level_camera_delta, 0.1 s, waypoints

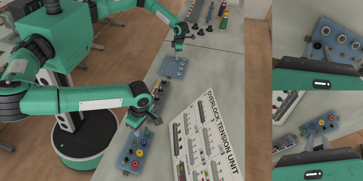R 0 687 467, 0 100 -1, -58 -1 -81, 27. L 265 813 1161, -1 100 0, -10 0 -99, 37. Base. Camera 848, -1 70 71, 100 2 0

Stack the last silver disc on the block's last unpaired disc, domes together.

R500500499 L500505500500500500500 B500500500
